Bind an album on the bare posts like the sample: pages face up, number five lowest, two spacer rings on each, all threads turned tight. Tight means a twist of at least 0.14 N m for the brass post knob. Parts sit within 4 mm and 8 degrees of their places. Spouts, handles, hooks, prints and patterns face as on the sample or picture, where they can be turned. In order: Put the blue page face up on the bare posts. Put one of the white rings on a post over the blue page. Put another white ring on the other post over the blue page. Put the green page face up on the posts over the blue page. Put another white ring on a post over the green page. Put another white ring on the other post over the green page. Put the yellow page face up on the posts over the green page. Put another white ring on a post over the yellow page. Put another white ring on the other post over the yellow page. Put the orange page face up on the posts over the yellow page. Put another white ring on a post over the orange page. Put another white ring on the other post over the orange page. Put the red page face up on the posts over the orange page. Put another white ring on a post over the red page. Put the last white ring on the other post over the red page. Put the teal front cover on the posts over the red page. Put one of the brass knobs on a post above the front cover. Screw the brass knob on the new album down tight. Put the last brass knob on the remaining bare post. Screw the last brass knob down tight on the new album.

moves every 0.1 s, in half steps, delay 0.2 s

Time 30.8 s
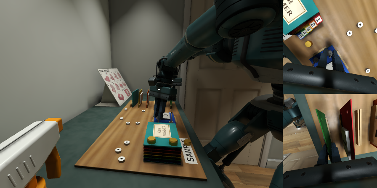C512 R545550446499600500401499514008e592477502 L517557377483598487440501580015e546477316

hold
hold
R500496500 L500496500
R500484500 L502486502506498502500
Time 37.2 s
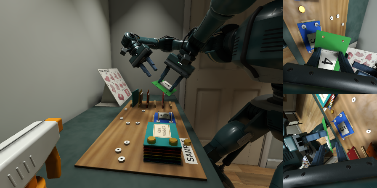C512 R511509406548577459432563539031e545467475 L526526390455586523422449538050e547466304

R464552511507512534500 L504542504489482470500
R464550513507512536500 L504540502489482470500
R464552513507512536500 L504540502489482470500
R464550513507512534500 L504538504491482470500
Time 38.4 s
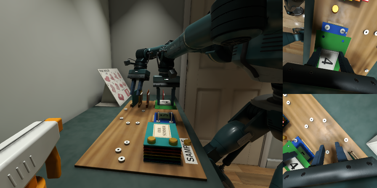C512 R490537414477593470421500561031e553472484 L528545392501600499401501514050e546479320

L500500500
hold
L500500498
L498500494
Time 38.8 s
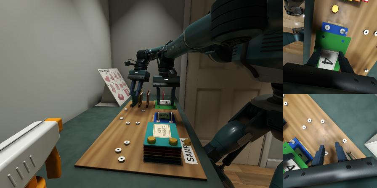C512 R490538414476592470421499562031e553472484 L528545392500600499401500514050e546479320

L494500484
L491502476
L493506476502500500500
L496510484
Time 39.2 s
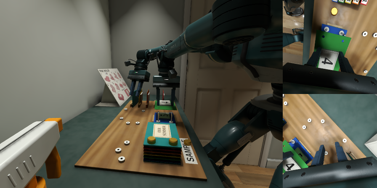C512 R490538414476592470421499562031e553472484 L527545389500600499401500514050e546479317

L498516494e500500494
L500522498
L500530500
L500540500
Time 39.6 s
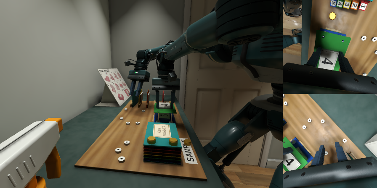C512 R490538414476592470421499562031e553472484 L526548387500600500401500514050e546480315

L500542502
L500534500
L500520500500500500511
L500508500
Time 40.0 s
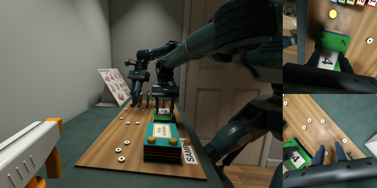C512 R490538414476592470421499562031e553472484 L526556387500600500401500514050e546485316

hold
hold
L500490500
L500472500
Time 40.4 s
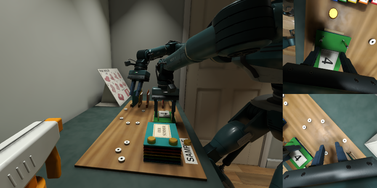C512 R490538414476592470421499562031e553472484 L526557387500600500401500514061e546485316

L498448498500502500500
L494426490498502502500
L485426476496506502471e496450484
L473440459494510502500
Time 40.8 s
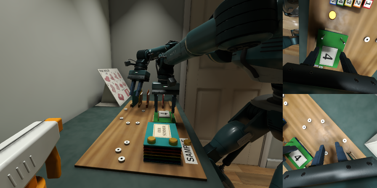C512 R490538414476592470421499562031e553472484 L526547386500600500401500515061e546480314

R498502492 L462462441490514504500
R497508480e484496486 L450480423488516506500
R495514458e469492469 L444492412486520506500
R490522430e453498453 L441496408484520506500
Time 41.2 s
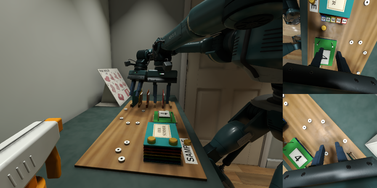C512 R490538412476592470421499562031e552472483 L518538374497600493403498524032e546473308

R486530412 L441496408484520506500
R487532402 L441494408484520508500
R487532402 L442496410486522508500
R487532404 L441496408486522508500
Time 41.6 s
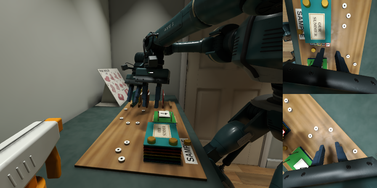C512 R487544395476592470421500562031e541472471 L505537355491598483408498539032e547470299

R490526422 L441496408484520506500e509490468
R494518446 L440494410484520506500e511486470
R495508472 L446502420486520508500
R496502488 L458518435486520508500
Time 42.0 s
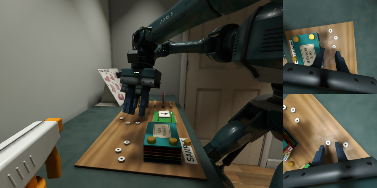C512 R485550378476593470421500562031e533476457 L493536335483595475415499553032e549468292

L473522457488514504500
L489512482494506502500
hold
L500500502
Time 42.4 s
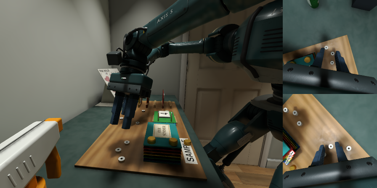C512 R485550376476592470421500562031e532476455 L486539325478593470421501561032e549470290

hold
R500506500
R500514500
R502524500
R502534500e498508494
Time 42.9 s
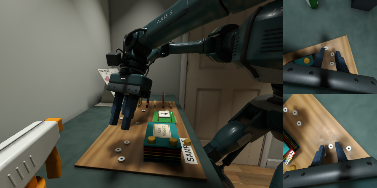C512 R485551376476592470421499562031e532477455 L486539326477593470421501561032e549470290

R500534500
R500524502
R500514502
R500506500
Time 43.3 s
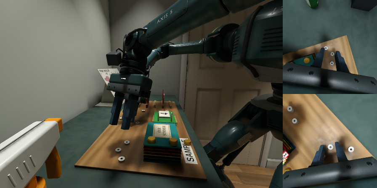C512 R485557376476592470421500562031e532479454 L486539326477593470421501561032e549470290

hold
hold
R500498500500500500481
hold
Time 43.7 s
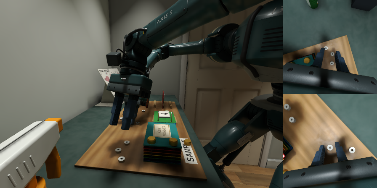C512 R485558376476592470421499562031e532479454 L486539326477593470421501561032e549470290

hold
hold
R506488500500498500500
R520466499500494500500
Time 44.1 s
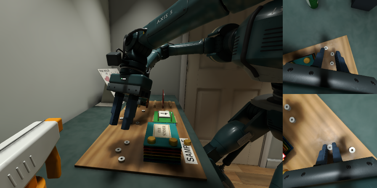C512 R485558376476592470421499562015e532479454 L486539326477593470421501561032e549470290

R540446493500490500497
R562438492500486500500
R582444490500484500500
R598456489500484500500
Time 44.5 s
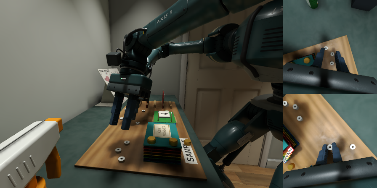C512 R491550375477592469418499557015e533474458 L486539326477593470421501561032e549470290

R604470485500484498500e510476516
R606482485502484498500e506480510
R598496487502484498500e502492504
R584510490500486500500e498502496
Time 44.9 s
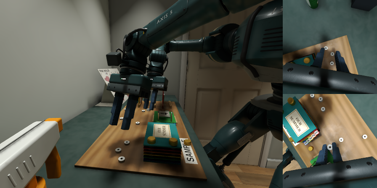C512 R511541373481592467412499547015e536469462 L486539326477593470421501561032e549470290

R556514494500490500500e496506494
R526510497
R506504498
hold
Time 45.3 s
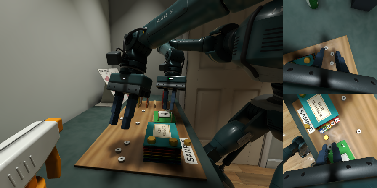C512 R527543371483592466408498539015e535470461 L486539326477593470421501561032e549469290

R500500500
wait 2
R502500504
R506502508
R510502516
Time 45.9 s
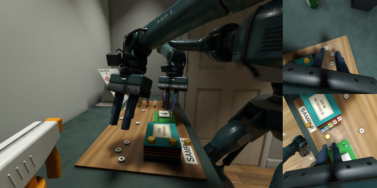C512 R527543371484593466408499539015e535470462 L486539326477593470421501561032e549470290

R513502520
R511504518
R508508512
R504514504
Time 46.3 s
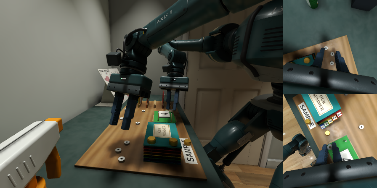C512 R529544375484593466408498539015e537471465 L486539326477593470421501561032e549470290

R500520502
R500534500
R500544500
R500542500
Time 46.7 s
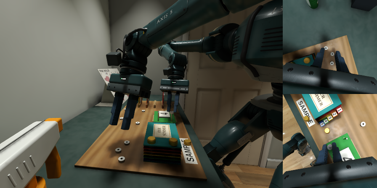C512 R529548375484593466408498539015e537473465 L486539326477593470421501561032e549470290

R500530500500500500513
R500514500
R500504500
hold
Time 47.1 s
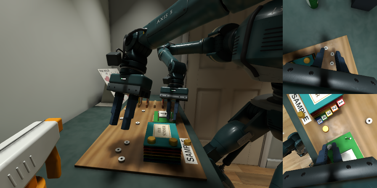C512 R529555375484593466408499539025e537478464 L486539326477593470421501561032e549470290

R500498500
R500484500e498482498
R500466500502498498500e498470498 Le500504500
R502438502506494498500 L502506506
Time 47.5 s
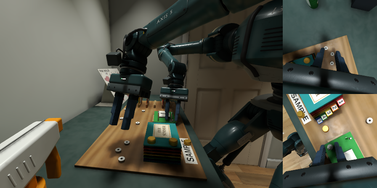C512 R529554375484593466408498539028e537476464 L486539326477593470421501561032e549470290

R500418506510494496500 L502514516
R495418518510492496500 L505528532
R489430532510492496492 L507538546
R481448549510492496500 L509544552
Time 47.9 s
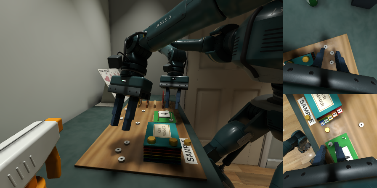C512 R529539377487595470406498535028e538467466 L487542329477593470421501561032e549472292

R474466563512494496500 L507542550
R468484581512494496500e541490551 L505532536
R461496593510492498500 L503520524
R461500597510492498500 L502508510
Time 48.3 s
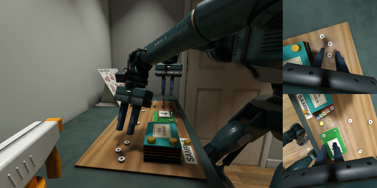C512 R524530390491597478405498530020e545462475 L488551339477593470421501561032e547477300

R461502597512492496500
R459502597512492496500 L500500500
R459502597512494496500
R459502599512494498500
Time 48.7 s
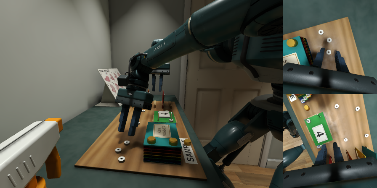C512 R516531411494599485403498524020e555465485 L489552340477593470421501561032e547478301

R459502599510492498500e529500521
R459502599510492498500e526498517
R459500597512492498500e522504515 Le502492502
R463502593512492496500
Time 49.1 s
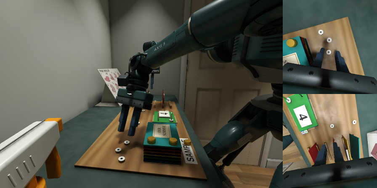C512 R508531432497600492402499519020e562466490 L489552340477593470421501561032e547478301

R466500585510494496500
R474502563508496498500
R483502542506498500500
R491500520
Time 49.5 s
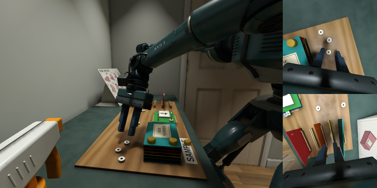C512 R501531450500600498401500515020e564468491 L489552340477593470421501561032e546477302

hold
hold
hold
L500508500
L500518500
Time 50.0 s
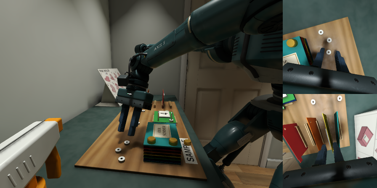C512 R500531452499600500401499514020e564468492 L489552340477593470421501561032e546477302

L500530500
L500534498
L500530498
L500518500
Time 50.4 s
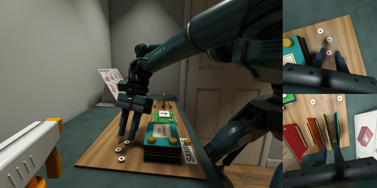C512 R500531452499600500401499514020e564468492 L489557340477593470421501561032e547481303

hold
L500502500
L500500500500502500480
hold
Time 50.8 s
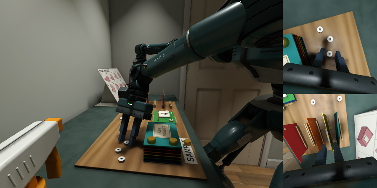C512 R500531452499600500401499514020e564468492 L489560340477593470421501561032e547482303

L500500500500500500500
hold
L500496500
L500476500
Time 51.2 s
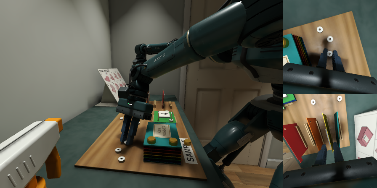C512 R500531452499600500401499514020e564468492 L489560340477593470421501562015e547482303

L502454502
L514442516
L527442531
L543454551e498468516
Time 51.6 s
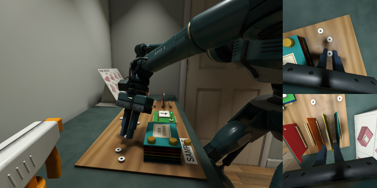C512 R500531452499600500401499514020e564468492 L490552342477593470421501562015e547478302

L554470566e497474528
L560476574e497482536
L562480574e499488536
L560486574e499492542
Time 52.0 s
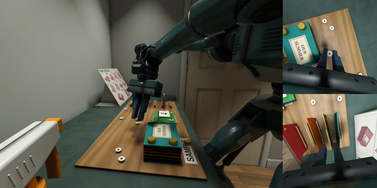C512 R500531452500600500401500514020e564468492 L500544354477592470421501562014e546472306

L558498570e499500548
L550510559
L539518545
L521512527
